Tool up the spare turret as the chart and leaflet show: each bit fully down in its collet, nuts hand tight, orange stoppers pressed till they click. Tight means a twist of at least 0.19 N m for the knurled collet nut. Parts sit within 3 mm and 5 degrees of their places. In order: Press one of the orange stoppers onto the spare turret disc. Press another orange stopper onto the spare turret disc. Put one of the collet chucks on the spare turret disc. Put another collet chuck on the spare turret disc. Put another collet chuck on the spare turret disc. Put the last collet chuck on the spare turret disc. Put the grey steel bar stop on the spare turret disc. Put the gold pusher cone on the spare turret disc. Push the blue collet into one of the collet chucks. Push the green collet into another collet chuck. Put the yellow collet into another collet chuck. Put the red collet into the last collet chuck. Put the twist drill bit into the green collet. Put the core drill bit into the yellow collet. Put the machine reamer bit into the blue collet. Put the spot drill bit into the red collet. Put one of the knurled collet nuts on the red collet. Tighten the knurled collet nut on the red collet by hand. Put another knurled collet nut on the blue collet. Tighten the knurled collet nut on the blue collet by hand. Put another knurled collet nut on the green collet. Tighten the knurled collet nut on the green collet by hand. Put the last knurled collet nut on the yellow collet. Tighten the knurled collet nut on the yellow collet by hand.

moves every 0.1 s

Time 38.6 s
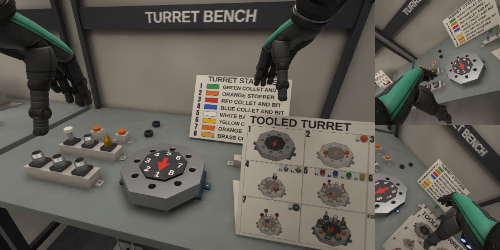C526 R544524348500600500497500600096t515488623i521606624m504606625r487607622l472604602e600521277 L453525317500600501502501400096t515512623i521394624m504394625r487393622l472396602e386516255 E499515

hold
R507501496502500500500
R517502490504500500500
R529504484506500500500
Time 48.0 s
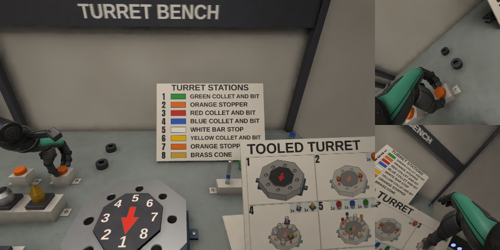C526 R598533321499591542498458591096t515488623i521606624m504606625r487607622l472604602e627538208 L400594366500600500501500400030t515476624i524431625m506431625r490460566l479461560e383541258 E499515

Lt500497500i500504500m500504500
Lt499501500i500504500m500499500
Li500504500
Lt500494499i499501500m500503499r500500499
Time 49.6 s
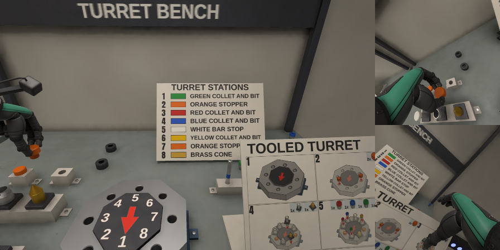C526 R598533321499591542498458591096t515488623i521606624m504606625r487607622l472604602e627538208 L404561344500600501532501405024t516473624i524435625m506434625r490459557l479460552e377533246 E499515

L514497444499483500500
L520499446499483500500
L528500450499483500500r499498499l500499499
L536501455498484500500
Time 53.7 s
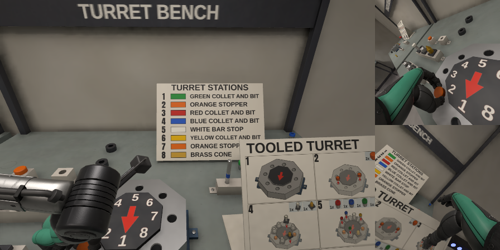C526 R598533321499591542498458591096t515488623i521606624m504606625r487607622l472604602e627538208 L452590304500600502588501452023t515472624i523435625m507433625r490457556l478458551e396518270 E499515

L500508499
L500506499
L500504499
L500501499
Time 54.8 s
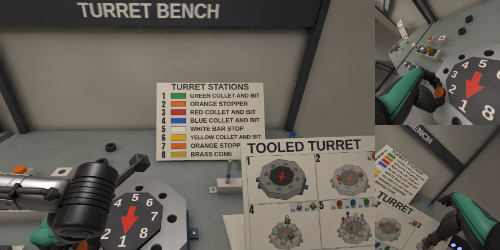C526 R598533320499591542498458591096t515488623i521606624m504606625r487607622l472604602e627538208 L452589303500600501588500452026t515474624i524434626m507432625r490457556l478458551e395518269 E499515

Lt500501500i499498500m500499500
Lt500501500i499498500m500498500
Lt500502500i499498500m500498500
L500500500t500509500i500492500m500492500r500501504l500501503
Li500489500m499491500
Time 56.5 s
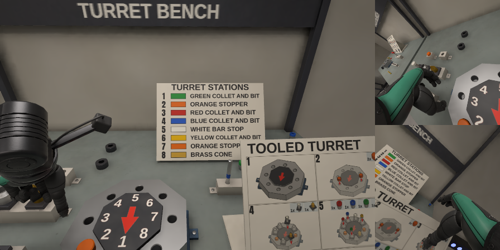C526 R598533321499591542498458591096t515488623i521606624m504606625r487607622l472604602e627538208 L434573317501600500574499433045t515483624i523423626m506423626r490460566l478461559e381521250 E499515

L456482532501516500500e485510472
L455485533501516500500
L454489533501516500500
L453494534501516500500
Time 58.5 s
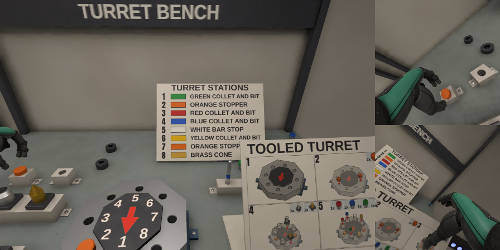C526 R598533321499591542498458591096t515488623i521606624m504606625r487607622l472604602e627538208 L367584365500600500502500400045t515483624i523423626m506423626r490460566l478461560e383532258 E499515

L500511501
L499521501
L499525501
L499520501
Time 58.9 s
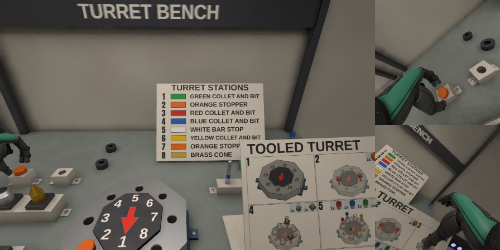C526 R598533321499591542498458591096t515488623i521606624m504606625r487607622l472604602e627538208 L367591365500600500503500400045t515483624i523423626m506423626r490460566l478461560e384535259 E499515

L500512500
hold
hold
hold
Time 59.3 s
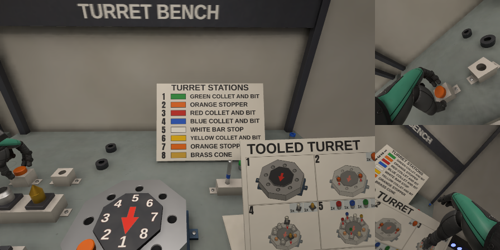C526 R598533321499591542498458591096t515488623i521606624m504606625r487607622l472604602e627538208 L367594365500600500503500400045t515483624i523423626m506423626r490460566l478461560e384536259 E499515

hold
Lt500497500i500504500m500503500
Lt500495500i500506500m500505500
Li500506500m500505500
Lt500496500i500506500m500505500
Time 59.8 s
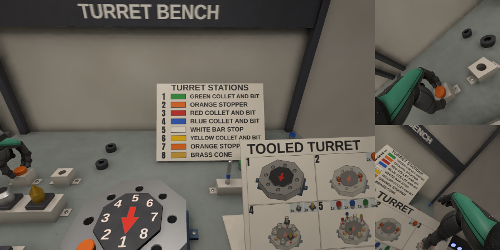C526 R598533321499591542498458591096t515488623i521606624m504606625r487607622l472604602e627538208 L367594365500600500503500400035t515478624i523429626m506428625r490460566l478461560e384536259 E499515

Lt500496500i500506500m500505500
Lt500496500i500506500m500505500
Lt500496500i500502500m500505500
Lt499500500i500501499m500505500
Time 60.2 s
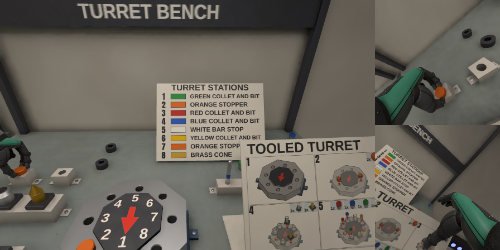C526 R598533321499591542498458591096t515488623i521606624m504606625r487607622l472604602e627538208 L367594365500600500503500400028t515476625i524433626m506433626r490460566l478461560e384536259 E499515

Lt500495499i500505499m500502499
Lt501485496i499511497m500506497r500499498l501499498
L500498499t502478494i498513497m500509496r500500497
L500489499l501499497
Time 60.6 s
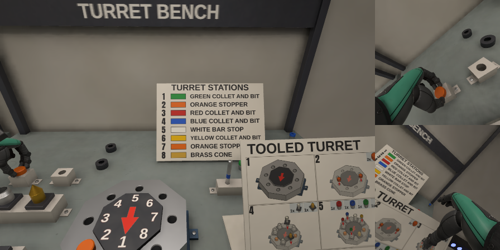C526 R598533321499591542498458591096t515488623i521606624m504606625r487607622l472604602e627538208 L367594365500600500502500400025t515474624i524434626m506434625r490460564l479460558e384536259 E499515

L503479499i498513496m500510496r500500497e499490497
L517476497501501500500r500500497l500500498e496485492
L533480495t502479493r500500497l500500498e493488488
L546485493500503500500t503477493i498514496m499510496r500500497l500500498e493492487
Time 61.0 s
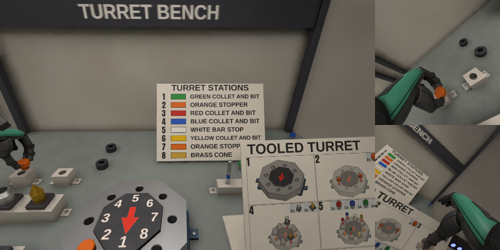C526 R598533320499591542498458591096t515488623i521606624m504606625r487607622l472604602e627538208 L376585364499600501501501400024t515474624i524435626m507434625r490460561l479460555e382531256 E499515

L552490492499505500500t503474491i497515495m499512495l500499498e495495489
L556489492500506500500t504472490i497516495m499513495r500499497l500499498e497492494
L556492491500507499500l500499498e499492497
L556494491499506499500r500499498l500499498
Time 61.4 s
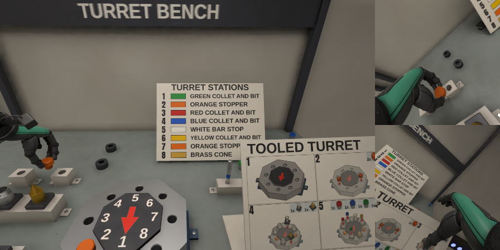C526 R598533321499591542498458591096t515488623i521606624m504606625r487607622l472604602e627538208 L399582360500600501492501400024t515473624i524435626m506435625r490459558l478459553e381528253 E499515

L556494492499505499500r500499498l500499498
L556493492500505500500
L555493491500505500500e506492507
L555493491500505500500r499498499e508490510
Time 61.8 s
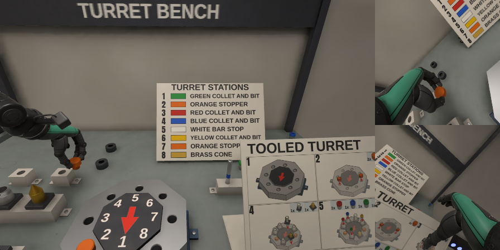C526 R598533321499591542498458591096t515488623i521606624m504606625r487607622l472604602e627538208 L420579357499600500487500401024t515473624i524435626m506434625r490458556l478458551e382526254 E499515

L556494491500505499500e510489512
L556494491500505499500e512489514
L555494491499505500500
L555494492499505500500
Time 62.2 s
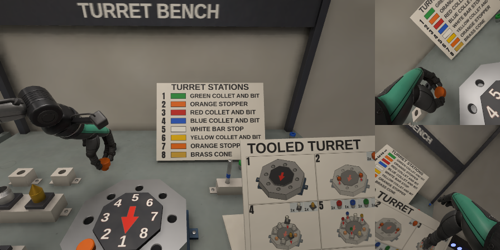C526 R598533320499591542498458591096t515488623i521606624m504606625r487607622l472604602e627538208 L443577353500600500479500402024t515473624i524435626m506434625r489457556l478458551e387521260 E499515

L555493492500505500500
L553494491500504499500e520488518
L549495492500504499500e521488517
L538495494
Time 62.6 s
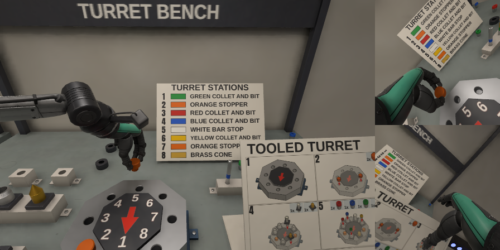C526 R598533321499591542498458591096t515488623i521606624m504606625r487607622l472604602e627538208 L465575350500600500473500404024t515473624i524435626m506434625r489457556l478458551e395517268 E499515

L525498496500502500500
L512497498
hold
hold
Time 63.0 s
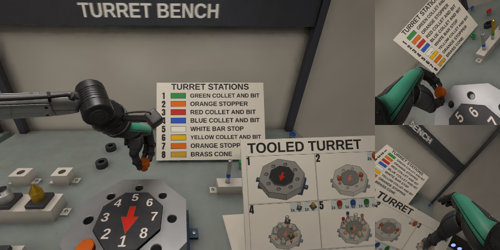C526 R598533320499591542498458591096t515488623i521606624m504606625r487607622l472604602e627538208 L472574348500600500472500404024t515473624i524435626m506434625r489457556l478458551e399515270 E499515

hold
B500501501
B494505510
B484512527
B474519545
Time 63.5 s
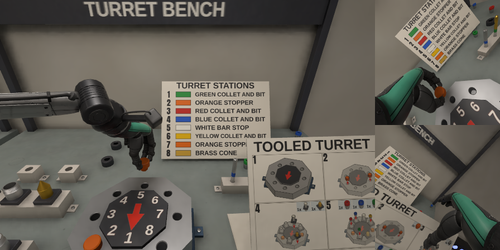C527 R598534320498591542498458591096t515488623i521606624m504606625r487607622l472604602e626538206 L471574348499600499472499404024t515473624i524435626m506434625r489457556l478458551e397515269 E499515

B467524557
B464526561
B466525558
B472520548
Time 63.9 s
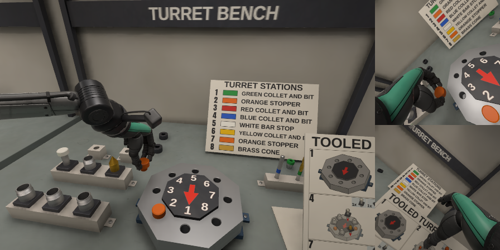C526 R598532321499591542498458591096t515488623i521606624m504606625r487607622l472604602e628538208 L472574349500600500472500404024t515473624i524435626m506434625r489457556l478458551e399516271 E499515

B482513532
hold
hold
Li497517494
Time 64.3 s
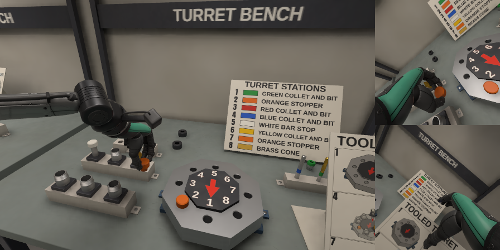C526 R598533320499591542498458591096t515488623i521606624m504606625r487607622l472604602e628538208 L472574348500600500472500404024t515473624i524435626m506434625r489457556l478458551e399516270 E499515

hold
hold
hold
hold
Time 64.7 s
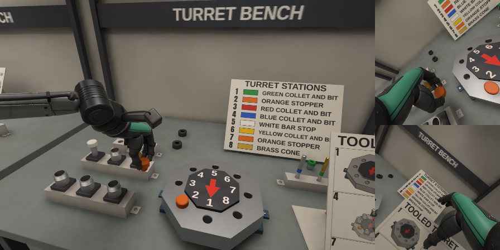C526 R598533320499591542498458591096t515488623i521606624m504606625r487607622l472604602e628538208 L472574348500600500472500404024t515473624i524435626m506435625r489457556l478458551e399515271 E499515

hold
L513489498
L526479495500501500500
L542481493500503500500
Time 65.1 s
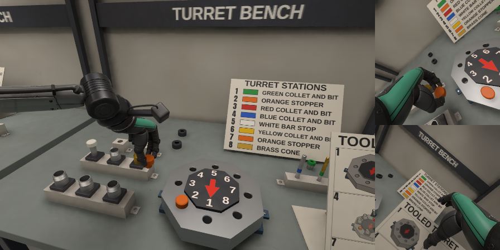C526 R598533320499591542498458591096t515488623i521606624m504606625r487607622l472604602e628538208 L477570347500600500471500404024t515473624i524435626m506435625r489457556l478458551e401513272 E499515

L552492491500505500500e531489517
L557501491500506500500e535491518
L557505491500506500500e537495518
L557509491500506500500e539500518
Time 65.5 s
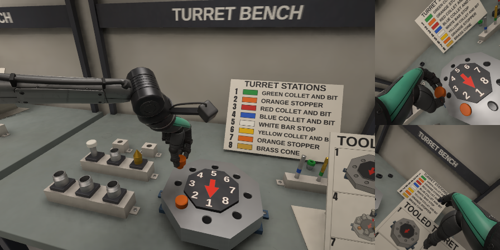C526 R598533320499591542498458591096t515488623i521606624m504606625r487607622l472604602e627538208 L499569344500600499464499407024t515473624i524435626m506435625r489457556l478458551e415510279 E499515

L556509491501505500500e541500516
L556510490501506499500e543503515
L556511490500506499500e542505512
L554514491500505500500e544509511
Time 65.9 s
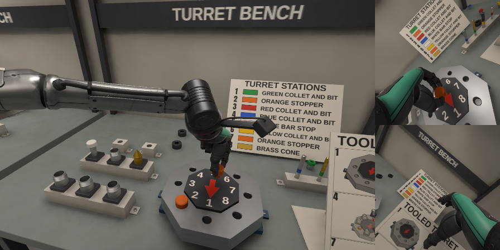C526 R598533320499591542498458591096t515488623i521606624m504606625r487607622l472604602e627538208 L523573340500600500456499410024t515473624i524435626m506435625r489457556l478458551e433511285 E499515

L551516492500504500500e543510508
L540515494
L526516495501501499500
L511510498
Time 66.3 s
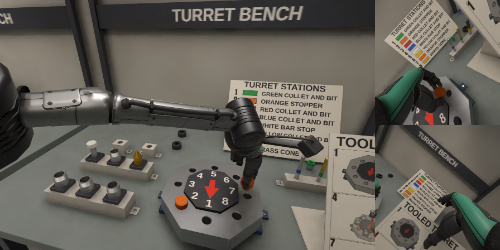C526 R598534321499591542498458591096t515488623i521606624m504606625r487607622l472604602e627538208 L540581337499600499453499412024t515473624i524435626m506435625r489457556l478458551e448516288 E499515

hold
L499500500
hold
hold
hold
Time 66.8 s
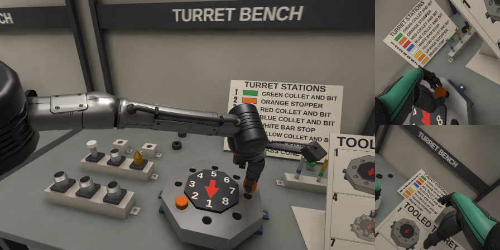C526 R598533321499591542498458591096t515488623i521606624m504606625r487607622l472604602e627538208 L541582337500600500453500412024t515473624i524435626m506435625r489457556l478458551e449516288 E499515

hold
L499499500
hold
L499499500
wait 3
L500501500t506463484i496523492m500517493
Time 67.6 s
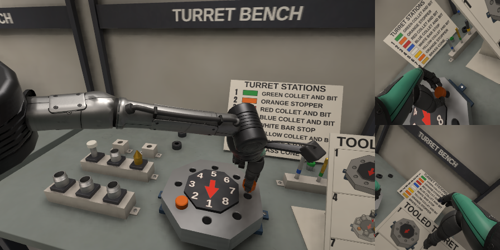C526 R598533321499591542498458591096t515488623i521606624m504606625r487607622l472604602e627538208 L541581337500600500453500412024t515473624i524435626m506435625r489457556l478458551e448516288 E499515

L501503500t506461482i496524491m500518492
L501505500
L501506501
L500506501
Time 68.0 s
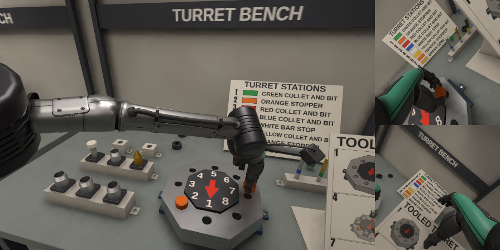C526 R598533321499591542498458591096t515488623i521606624m504606625r487607622l472604602e627538208 L541583337500600500453500412024t516473624i523434626m506435625r489457556l478458551e449517289 E499515

L500506500
L500505500
L500505500
L500505500
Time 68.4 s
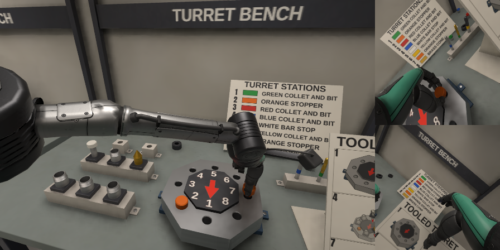C526 R598533321499591542498458591096t515488623i521606624m504606625r487607622l472604602e627538208 L541586338500600500453500412024t516473624i523434626m506435625r489457556l478458551e449519289 E499515

L500506500
L500506500
L500506500
L500508500
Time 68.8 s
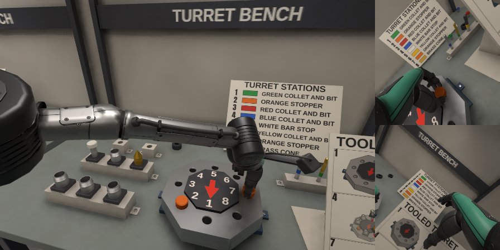C526 R598533321499591542498458591096t515488623i521606624m504606625r487607622l472604602e627538208 L541588338500600500452500412024t516473624i523434626m506435625r489457556l478458551e449520290 E499515

L500507501
L500505500e503499500
L500506500
L500508500
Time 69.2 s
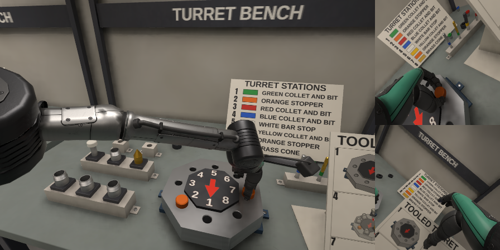C526 R598533320499591542498458591096t515488623i521606624m504606625r487607622l472604602e628538208 L541589338501600500453501412023t516473624i523435626m506435625r489457556l478458551e450519290 E499515

L500510500
L500513500t504460481
L500515500
L500516500
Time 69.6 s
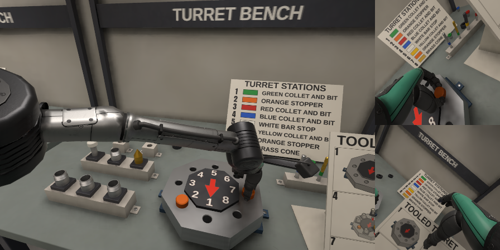C526 R598532320499591542498458591096t515488623i521606624m504606625r487607622l472604602e628538209 L541590338501600501453501412023t516473624i523435626m506435625r489457556l478458551e450520290 E499515

L500513500
L500510500
L500508500
L500505500
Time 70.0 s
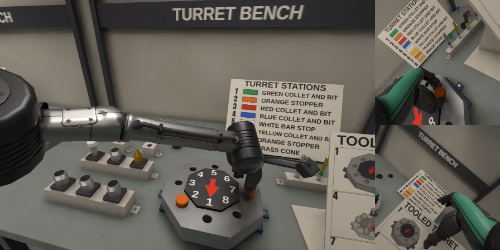C526 R598533320499591542498458591096t515488623i521606624m504606625r487607622l472604602e628538208 L541589338501600501453501412023t516474624i523435626m506435625r489457556l478458551e450520290 E499515

L500503500
L500501500
L500500500
Lt504460482i498522491m499518491
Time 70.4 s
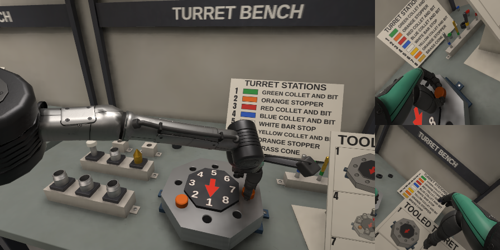C526 R598532320499591542498458591096t515488623i521606624m504606625r487607622l472604602e627538208 L541589337500600500453500412024t516474624i523435626m506435625r489457556l478458551e450519289 E499515

hold
hold
Lt502473490i497514495m500512495
Lt500493498i499503499m500503499
Lt500501500i499499500m500499500
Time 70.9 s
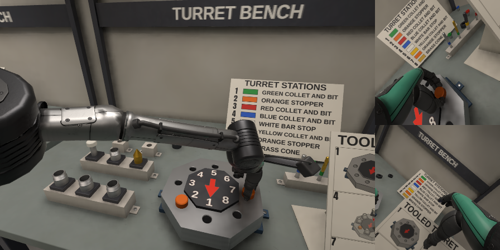C526 R598532320499591542498458591096t515488623i521606624m504606625r487607622l472604602e627538208 L541589337500600500453500412025t516475624i524435626m506435625r489457556l478458551e450519289 E499515

Lt500501500i499499500m500499500
Lt500501500i499498500m500498500
Lt500501500i500498500m500498500
Lt500505500i500493500m500493500r500501502l500501501
Lt500509500i500490500m500489500r501504503l501502505
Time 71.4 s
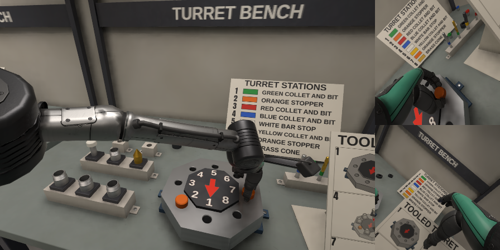C526 R598533320499591542498458591096t515488623i521606624m504606625r487607622l472604602e627538208 L541589337500600500453500412032t515478624i524431626m506431625r490457556l478458551e450520289 E499515

Lt500506500i500492500m500492500r500501505l500501503
Lr500501503l501502506
Lr500500506
Lt500499500r500501505
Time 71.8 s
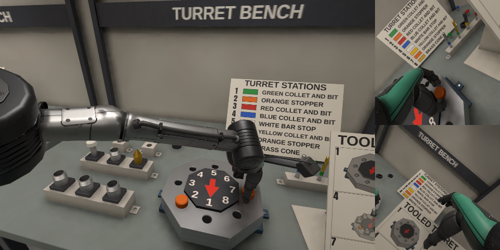C526 R598533320499591542498458591096t515488623i521606624m504606625r487607622l472604602e627538208 L541589337500600500452500412046t515484624i524423626m506423625r490459560l478460556e450520289 E499515

L497497500r500500504l500500502
L491487501r500500502
L480479501500499500500e480485496
L463480502500498500500r500500501l501500501e467484494
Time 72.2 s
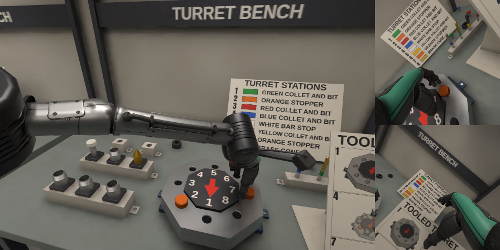C526 R598533320499591542498458591096t515488623i521606624m504606625r487607622l472604602e627538208 L537585337500600500453500412045t515483624i524423626m506423625r490460565l478461559e446517288 E499515

L451486501500497500500e457488493
L445492501499495500500e452491490
L444493502499494500500e456492488
L444494502500494501500e456494485
